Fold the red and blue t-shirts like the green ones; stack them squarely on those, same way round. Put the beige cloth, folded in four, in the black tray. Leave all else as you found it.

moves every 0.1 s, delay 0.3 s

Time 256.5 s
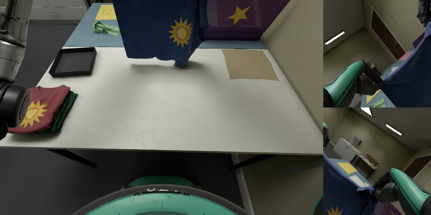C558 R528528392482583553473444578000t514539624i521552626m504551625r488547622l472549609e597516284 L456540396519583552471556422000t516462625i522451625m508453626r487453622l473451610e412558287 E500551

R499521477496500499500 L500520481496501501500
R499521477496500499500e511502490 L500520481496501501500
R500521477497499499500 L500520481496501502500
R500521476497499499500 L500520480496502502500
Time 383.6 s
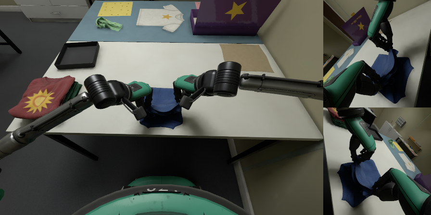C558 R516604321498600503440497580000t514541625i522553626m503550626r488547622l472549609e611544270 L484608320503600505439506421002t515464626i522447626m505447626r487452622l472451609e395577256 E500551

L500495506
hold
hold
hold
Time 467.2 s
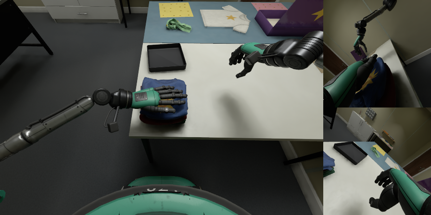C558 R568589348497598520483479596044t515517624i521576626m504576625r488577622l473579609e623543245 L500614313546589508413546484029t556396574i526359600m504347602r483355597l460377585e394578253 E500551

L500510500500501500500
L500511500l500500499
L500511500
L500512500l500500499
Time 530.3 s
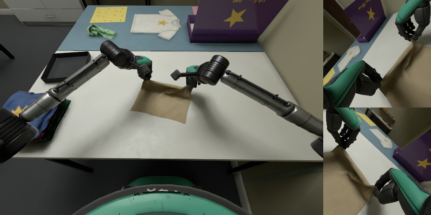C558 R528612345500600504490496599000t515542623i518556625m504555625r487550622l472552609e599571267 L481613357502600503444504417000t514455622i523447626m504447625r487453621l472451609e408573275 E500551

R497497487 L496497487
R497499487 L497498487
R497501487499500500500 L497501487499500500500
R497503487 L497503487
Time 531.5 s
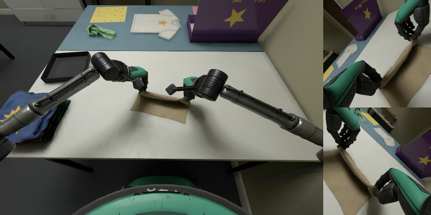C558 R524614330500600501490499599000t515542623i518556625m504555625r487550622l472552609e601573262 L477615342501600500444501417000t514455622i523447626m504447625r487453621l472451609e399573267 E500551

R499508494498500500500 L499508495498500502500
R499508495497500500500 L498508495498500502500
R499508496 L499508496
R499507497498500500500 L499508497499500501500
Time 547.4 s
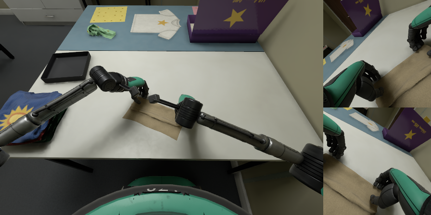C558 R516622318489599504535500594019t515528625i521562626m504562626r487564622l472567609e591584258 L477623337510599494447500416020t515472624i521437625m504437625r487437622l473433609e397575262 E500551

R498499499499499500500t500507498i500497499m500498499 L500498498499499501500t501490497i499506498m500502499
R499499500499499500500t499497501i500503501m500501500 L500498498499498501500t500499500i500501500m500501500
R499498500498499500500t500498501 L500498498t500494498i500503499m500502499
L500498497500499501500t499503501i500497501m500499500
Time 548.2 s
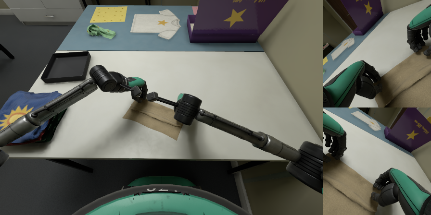C558 R515620318490599501534503594013t515532624i521561626m504561625r487562622l472564609e590585260 L476621335508599493449498414010t515465623i521440625m504439625r487438622l473436609e397575262 E500551

R499499499 L500499498500499501500
R499499499499500500500 L500499498500499501500
hold
L500499499500499500500
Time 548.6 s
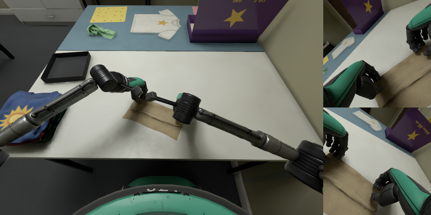C558 R514620318491600500533503594013t515532624i521561626m504561625r487562622l472564609e589585260 L476621335506599492450496413013t515467624i521439625m504439625r487438622l473436609e397575262 E500551

hold
hold
hold
R500501500 L500501500
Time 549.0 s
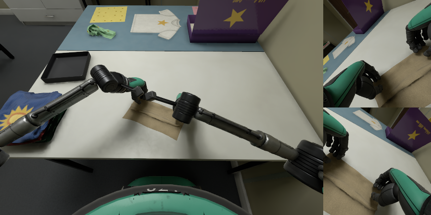C558 R514620317491600499533504594013t515532624i521561626m504561625r487562622l472564609e588585260 L476621334506600492452496413013t515467624i521439625m504439625r487438622l473436609e397575262 E500551

R500503499 L500503499
R500505499 L499505498
R500506498 L499506498
R499506498e501499501 L499507498
R499506498 L499507498
R499506499 L499507498
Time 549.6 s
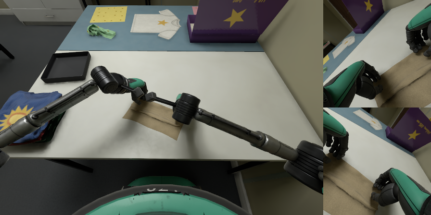C558 R514621317490600499532504594013t515532625i521561626m504561625r487562622l472564609e589585260 L476622334506600492452496412013t515467624i521439625m504439625r487438622l473436609e397575261 E500551

R500506499 L499506498
R499505499 L500505498
R500504499 L500504499
hold
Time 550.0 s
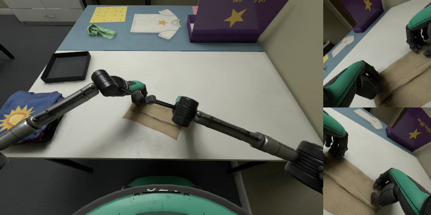C558 R514623317491600499533504594013t515532624i521561626m504561625r487562622l472564609e589585260 L476625333506600492452496412013t515467624i521439625m504439625r487438622l473436609e396576260 E500551

R500502499
Rm500501501
hold
Lm500499501
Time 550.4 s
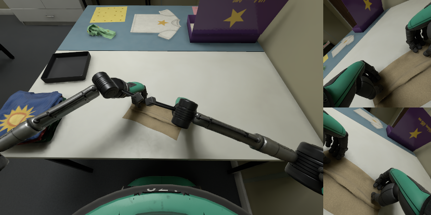C558 R513625317491600499533504594013t515532624i521561626m504560625r487562622l472564609e589585260 L476626333506600493452497412013t515467624i521439625m504440625r487438622l473436609e396576260 E500551

Rt500495500i501507500m501508501r500505500l500505500 L499502498t500506501i500494500m500492501r500494500l500494500
R499502497t500489500i501514499m501515501r500509500l501509500 L498502497t500512500i500488500m499484500r500491500l500490500
R499501496t500486500i501520499m501519501r500512500l500511500 L498502496t500515500i500486500m499481500r500491500l500488500
R499501496500500500500i500518499m500520501r500510500l500511500 L498502496t500514500i500488500m500480500r500490500l500490500
R499502497i499506500m500516501r500507500l500507500 L498502497500500500500t500510500i500491500m500485501r500493500
R499502497i499497501m500511501 L498502497t500504500i501494500r500494500
R499502497500500500500 L498502497500500500500t500499500
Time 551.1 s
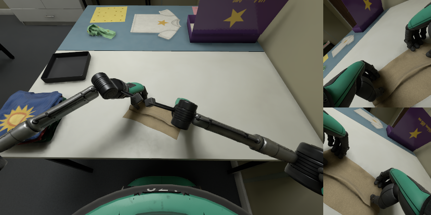C558 R513625316491600499533504594039t515521625i522577625m505573624r487572622l472574609e589585259 L475626332506600493452497412038t515479624i521427625m504426624r487429622l473425609e396576259 E500551

R499502497t500504500i500500501m499506501r500499500l500499500 L498502497t501492500i500502500m500497501r500501500l500502500
R499502496500500500500t500509499i500499500m499500501 L498502496t501483498i500508499m500503500r500503500
R499502496500500500500t500513498i500497499m499496500 L498502496500500500500t502475495i499514498m500508500l500501500
R499502497t501513497i500495499m500494500 Lt502475493i499514498m500509500
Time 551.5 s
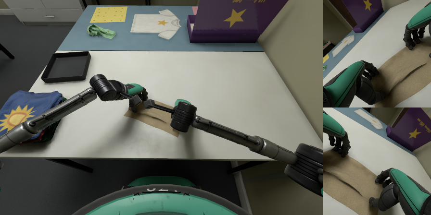C558 R513625315491600500533503594048t515518624i521578625m505583624r487577622l473579609e589586259 L474626331506600494452497412052t515485624i521420625m504417624r487422622l472421609e395575258 E500551

Rt501508498m500494500l500499500 Lt501488497i500508499m500507500r500503500l500503500
Rt500502500r500498500l500498500 Lt499500501i500502500m500505500r500506500l500505500
Rt499497501r500497500l500497500 Lt499507503i500499501r500506500l500506500
Rt499496502i500501501m500499501 Lt499508503i500498501m500502501r500505500l500505500
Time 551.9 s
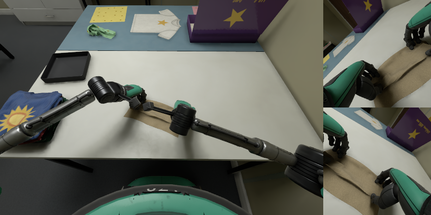C558 R512625313491600501533502595031t516532622i521574625m504581624r487576622l472578609e588586258 L474626330507600495452498412014t517458619i520434623m504423624r487425622l472423609e393575256 E500551

Rt500496501i500501500 L500501499t499507502i500498501r500503500
Rt500497501i500501500m500499501r500499500l500499500 Lt499506502r500502500l500502500
R500502499r500498500l500499500 Li500498501
Lt500503501r500501500
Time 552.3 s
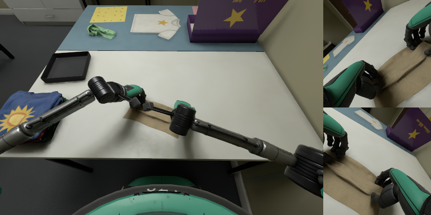C558 R512625313491600501533502595031t515530623i521574625m504578624r487573622l472575609e588586258 L474626330506600494452498412017t516463622i521434624m504427624r487431622l472429609e393575256 E500551

Rt500499500r500499500 Lt500503501l500501500
Rt500499500 Lr500501500
R501501503501500498500
R501501506504500497500t500499500
R501500506505500496500
R500499503505500496500i500501500 Lt500502500
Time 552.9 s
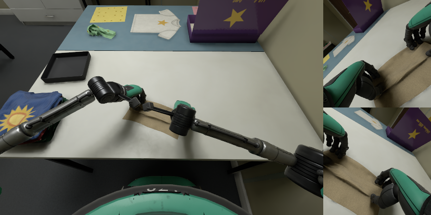C558 R512625313491600501533502595034t515527624i521575625m504578625r487571622l472574609e588586259 L474626330506600494452498412025t515469624i521431625m504427624r488434622l472432609e393575257 E500551

R500499501503500497500
hold
hold
R499500498501500500500t500502500i500499500
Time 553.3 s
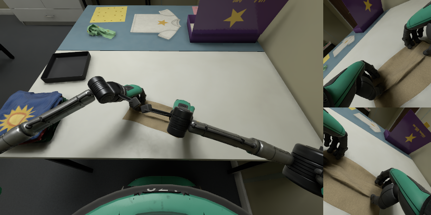C558 R513625315497600508532494594035t515526624i521575625m504577625r487571622l472574609e587586259 L474626330506600494452498412026t515470624i521431625m504427624r488434622l472432609e393575256 E500551

R499500497t501512497i500494499m500497499
R498500496502500499500t502522493i500488498m500494498
R499499497502500499500t503527490i500485497m500492498l500499500
R499499496503500499500t502520492i500488498m500493499r500499500l500498500
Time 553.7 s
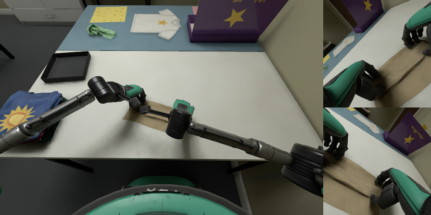C558 R513625315497600508532493594035t515526624i521576625m504577625r487571622l472574609e587586259 L474626330506600494452498412027t515471624i521431625m504427624r488434622l472432609e393575256 E500551

R499500496503500499500t501511496i500492499m500494500r500497500l500496500
R498500496503500499500t501507498i499492498m500495500r500496500l500495500
R498500497502500499500t501508497i499490497m500495499r500495500l500495500
R499500497502500499500t501509496m500496499r500496500l500496500
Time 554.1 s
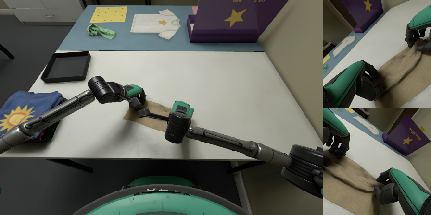C558 R512624314498599511532490594001t517551616i521563623m504569623r487571622l472573609e587587259 L474626330506600494452498412027t515471624i521431625m504427624r488434622l472432609e393575256 E500551

R499500497502500499500t501509496i500488496m500496499r500496500l500497500
Rt501510496
R500500499501500500500t501509496l500498500
Rm500496499r500499500
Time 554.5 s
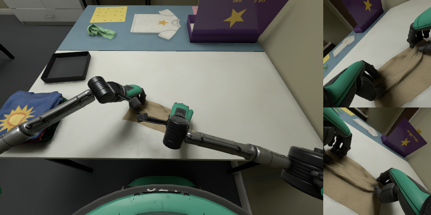C558 R512624312500599515532486594000t517552617i521564624m504565623r487566622l472567610e586587258 L474626330506600494452498412027t515471624i521431625m504427624r488434622l472432609e393575256 E500551

Rt501508496i499487496r500499500
Rt500506498i499488497
Rt500505498i499489497m500497499r500499500l500499500
Rt500504499r500499500
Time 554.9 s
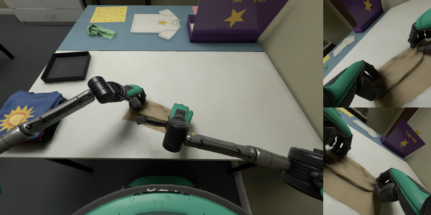C558 R512624312500599517532484593000t517552618i521564625m504564624r487563622l472565610e586588258 L474626330506600494452498412027t515471624i521431625m504427624r488434622l472432609e393575256 E500551

Rt500503499i500490497l501499500
Rt500501500i500491498m500498500r500499500
Rt500500501i500492498m500499500l500499500
Rt500499501i500493498r500499500
Rt500498501i500495498r500499500l500499500
Rt500497502i500496499r500499500l500499500
Rt500495502i500498499m500500501
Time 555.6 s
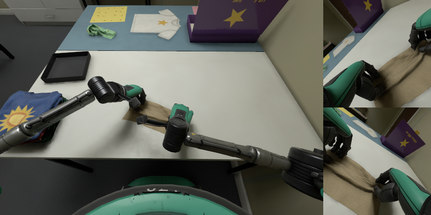C558 R512624312500599517532484593000t516549620i521562625m504563624r487560622l472563610e586588258 L474626330506600494452498412027t515471624i521431625m504427624r488434622l472432609e393575256 E500551

Ri500499500m500501501
Rt500496501r500499500l500499500
Rt500497501
Rt499497501i500501500
Rt500497501m500501500
Rt500497501i500502500
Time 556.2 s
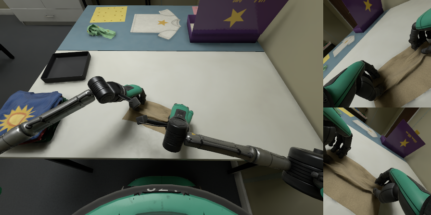C558 R512624312500599517532484593003t516544622i521561625m504564625r487560622l472562610e586588258 L474626330506600494452498412027t515471624i521431625m504427624r488434622l472432609e393575256 E500551

hold
Rt500500501
Rt500502500i500499500m500499500
hold
Rt500501499
Rt500499500
hold
Ri500501500m500501500
Rt500498500
hold
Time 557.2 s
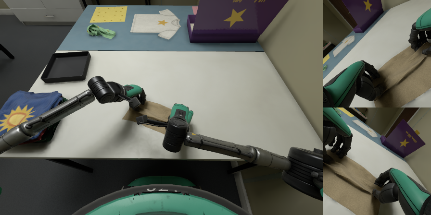C558 R512624312500599517532484593008t515541624i521562625m504565625r487559622l472561609e586588258 L474626330506600494452498412027t515471624i521431625m504427624r488434622l472432609e393575256 E500551

hold
Rt500502500i500499500m500499500
Rt500505499i500497500m500498500
Rt500506499
Rt500503499
Rr500499500l500499500
Rt500499500
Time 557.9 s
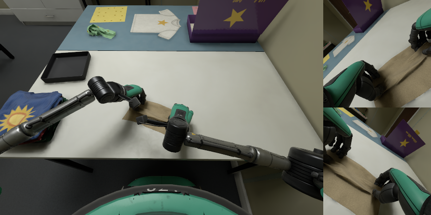C558 R512624312500599517532484593003t515543623i521560625m504563625r487559622l472561609e586588258 L474626330506600494452498412027t515471624i521431625m504427624r488434622l472432609e393575256 E500551

Rt500501500
Rt501509497i499495499m500497499 L500502499501500500500
Rt502519491i499490496m500495498 L500502499503500500500
Rt503524488i499487495m500493497 L500501498505500500500
Ri499486495r500499500l500499500 L500501498505500500500
L500501499505500500500
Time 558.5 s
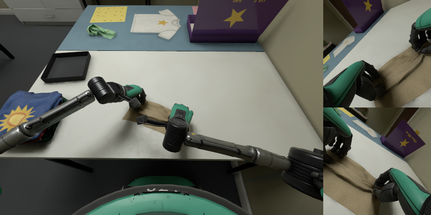C558 R512624312500599517532484593000t515545622i521559625m504562625r487558622l472560609e586588258 L474626330507600496452499412026t515471624i521431625m504428625r488434622l472432609e393575256 E500551

Ri500485494 L500501499504500500500
Ri500483494m501495499r500499500
L500502500
Rl500499500
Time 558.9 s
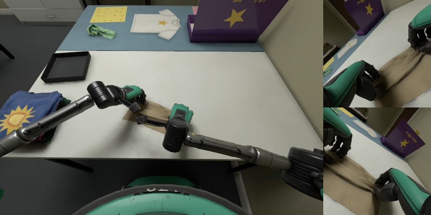C558 R512624312500599517532484593000t516549621i520562625m504559623r487557622l472559609e586588258 L474626329506600503452505413027t515471624i521431625m504427625r488434622l472432609e392575254 E500551

Rt503520489m500496498r500499500
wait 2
L499502499t500494499i500503499m500501500
L499502498501500500500t501484496i500508498m500504499
L499502498t503474491i500513496m500507498
L499501497502500499500t503476490i500513496m500507498r500501500l500501500
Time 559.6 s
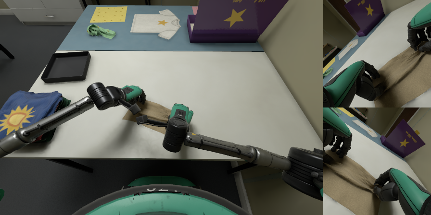C558 R512624312500599517532484593000t516550621i521561626m504558624r487556622l472558609e586588258 L474626329507600504452506413025t515470624i521432625m504427625r488434622l472432609e392575253 E500551

L498499497502500499500t499512504i500495502m500499501r500502500l500503500
L498499497503500498500t498516505i500493502m500501502r500505500l500506500
L498499497m500501502r500505500l501506500
L498500497502500499500m500504501r500505500l501506500
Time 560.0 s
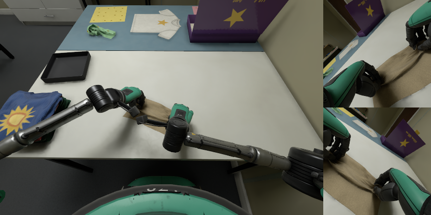C558 R512624312500599517532484593000t516550621i521561626m504558624r487556622l472558609e586588258 L473626328507600505452508413001t517453619i521440623m504434623r488434622l472432609e391575252 E500551

L498501497502500499500m500505500r500505500l500506500
L498501497503500499500t500504501i500499500m500505500r500505500l500506500
L498501496502500499500m500505500r500505500l500506500
L498501497502500499500m500505500r500506500l500506500
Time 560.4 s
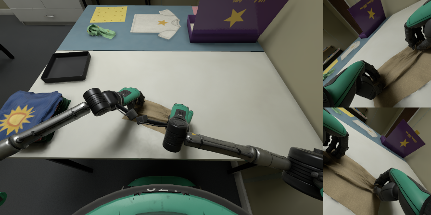C558 R512624312500599517532484593000t516550621i521561626m504558624r487556622l472558609e586588258 L473626328509599509452512413017t515466623i521433625m504435626r488440622l473439609e390575250 E500551

Li500499500m500505500r500506500l500506500
Lm500505500r500506500l500505500
Lm500505500r500505500
Li500499500m500506500
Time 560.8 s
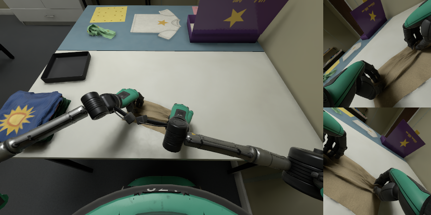C558 R512624312500599517532484593000t516550621i521561626m504558624r487556622l472558609e586588258 L472625327511599512452516414014t515466623i521432625m504442626r487448622l472448610e388574247 E500551

Lm500506500
Lm500506499
Lt500495500i500503500m500502499r500492500l500493500
Lt501483495i500510498m500503497r500493500
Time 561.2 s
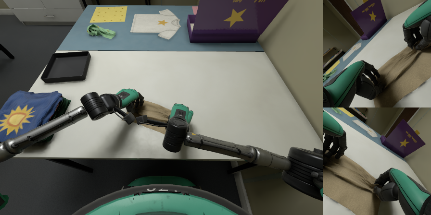C558 R512624312500599517532484593000t516550621i521561626m504558624r487556622l472558609e586588258 L472625326511599512452516414012t515466623i521431625m504448626r487453622l472451610e388574247 E500551

Lt503473489i499515496m501506496
L500501500t503475488i499514496m501508496r500500499l500499500
Lt501483491r500502500
Lt500488494i500509497m500506497l500502500
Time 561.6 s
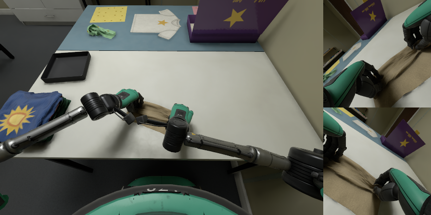C558 R512624312500599517532484593000t516550621i521561626m504558624r487556622l472558609e586588258 L472626326511599512452516414000t517454620i521440623m504451624r487446622l472445610e388574247 E500551

Lm500505498
Lr500501500l501502500
Lt500489494i500511496r500502500
hold
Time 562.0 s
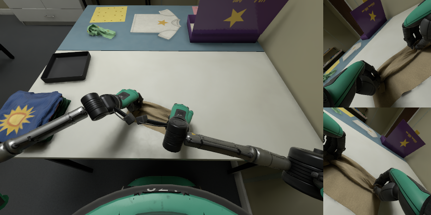C558 R512624312500599517532484593000t516550621i521561626m504558624r487556622l472558609e586588258 L472626326511599512452516414000t518447618i521440624m505458622r487448622l472446610e388574247 E500551

R499499499500499500500 L500498499500501500500m500502499
R499497497500498500500 L500496499l500501500
R499494496500498500500 L499495498500502500500
R498493496499497500500 L499494498499503500500t501489495i499512496
R497492495499497500500 L499493497499504500500
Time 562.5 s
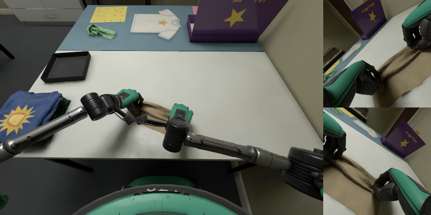C558 R511624312500599517531484594000t516550621i521561626m504558624r487556622l472558609e586588258 L472625326511599512451516414000t518447617i521440624m505460621r487450622l473447610e388574247 E500551

R498491495499497500500 L499492497499504499500
R498491494500497500500e503496503 L498492497499503499500t501489494r500501500l500501500
R498491495500496500500 L498492498499503500500
R498492495500496500500 L499492498500504500500t501489494
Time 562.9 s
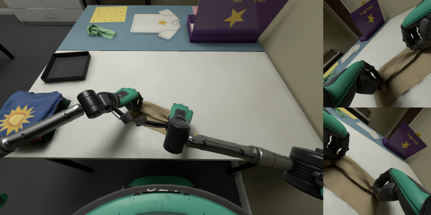C558 R510621309499599515527485595000t516550621i521561626m504558624r487556622l472558609e587587258 L472623325512599510447515416000t518446618i521439624m505460621r487450622l473448610e386571248 E500551

R498493495499497500500 L499493497500504500500
R498493495499498500500 L499494498499503500500
R498494496499498500500 L500495498499502500500
R499496498500498500500 L499497499
